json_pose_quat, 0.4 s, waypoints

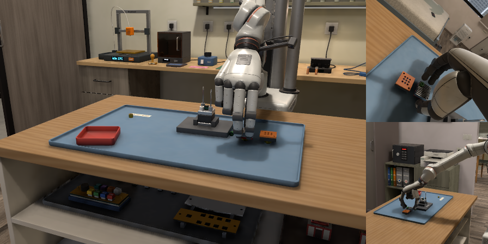R 701 152 43, 2 0 -100, 99 12 2, 52, tips 21 30 176, 34 103 178, 9 103 177, -14 57 94, -30 55 84. Base. Camera 1500 342 312, -87 -40 -30, -42 91 1
{"arm": {"position": [0.701, 0.152, 0.043], "rotation": [0.007, 0.664, 0.747, 0.009], "gripper": 0.052, "thumb": [0.021, 0.030, 0.176], "index": [0.034, 0.103, 0.178], "middle": [0.009, 0.103, 0.177], "ring": [-0.014, 0.057, 0.094], "little": [-0.030, 0.055, 0.084]}, "base": [0.000, 0.000, 0.000]}

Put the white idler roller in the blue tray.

{"arm": {"position": [0.701, 0.152, 0.087], "thumb": [0.021, 0.029, 0.176]}}
